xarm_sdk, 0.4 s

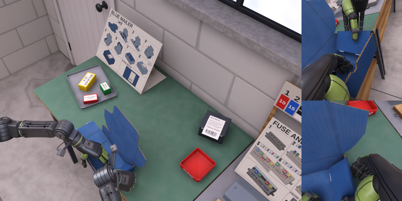R 484 -82 907, 2 55 -84, 68 -62 -39, 53, tips 13 11 124, 21 83 125, 4 76 125, -13 76 122, -28 78 109. L 439 45 868, -14 -20 -97, -67 74 -6, 76, tips 15 -1 124, 21 -92 125, 4 -91 125, -12 -92 121, -28 -92 108. Base. Camera 236 -542 2012, 43 47 -77, 74 -67 0
right.set_servo_cartesian([484.3, -81.9, 906.8, -155.2, -22.7, 37.7])
right.set_gripper_position(473)
right.move_thumb(12.6, 11.2, 123.7)
right.move_index(21.2, 83.1, 124.9)
right.move_middle(4.0, 75.9, 125.4)
right.move_ring(-12.8, 76.2, 121.9)
right.move_little(-27.6, 78.3, 109.3)
left.set_servo_cartesian([439.5, 45.1, 868.0, -176.7, -13.4, -138.7])
left.set_gripper_position(676)
left.move_thumb(14.9, -0.5, 124.4)
left.move_index(20.6, -92.3, 125.2)
left.move_middle(3.7, -91.5, 125.2)
left.move_ring(-12.5, -92.5, 121.4)
left.move_little(-27.6, -92.0, 107.9)
base.move(0.0, 0.0, 0.0)

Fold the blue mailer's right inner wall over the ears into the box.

right.set_servo_cartesian([485.1, -86.3, 915.9, -142.5, -32.4, 34.3])
right.set_gripper_position(484)
right.move_thumb(11.7, 10.5, 123.2)
right.move_index(22.3, 82.1, 124.9)
right.move_middle(4.0, 76.4, 125.4)
right.move_ring(-12.8, 77.8, 121.9)
right.move_little(-27.6, 79.8, 109.3)
left.set_servo_cartesian([435.8, 47.0, 856.2, -179.5, -14.1, -138.3])
left.set_gripper_position(651)
left.move_thumb(14.4, -2.1, 124.3)
left.move_index(20.6, -92.4, 125.2)
left.move_middle(2.7, -89.0, 127.2)
left.move_ring(-12.4, -92.9, 121.5)
left.move_little(-27.5, -92.2, 107.8)
